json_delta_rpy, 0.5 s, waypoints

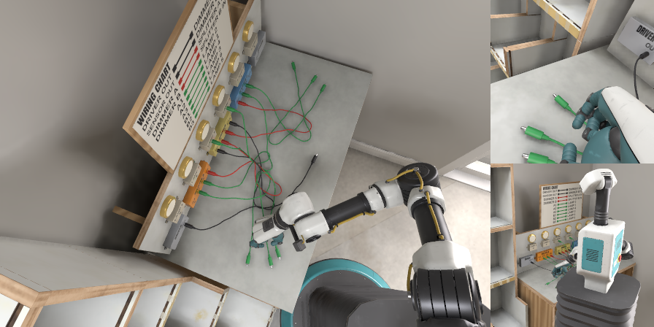R 334 -308 821, -8 32 -95, 99 15 -3, 10, tips 17 30 106, 17 65 108, 6 44 74, -10 40 66, -21 39 60. Base. Camera 339 -236 1985, 5 -29 -96, -100 1 -6

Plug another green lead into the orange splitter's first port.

{"arm": {"position": {"x": -2.8, "y": 2.8, "z": -11.4}, "rotation": {"roll": 2.4, "pitch": -1.4, "yaw": 3.6}, "thumb": {"thumb_x": -0.4, "thumb_y": -0.1, "thumb_z": -0.2}, "index": {"index_x": -0.1, "index_y": -0.2, "index_z": -0.1}, "middle": {"middle_x": 0.0, "middle_y": -0.1, "middle_z": -0.3}, "ring": {"ring_x": -0.1, "ring_y": -0.1, "ring_z": -0.1}, "little": {"little_x": -0.5, "little_y": 0.2, "little_z": -0.5}}}
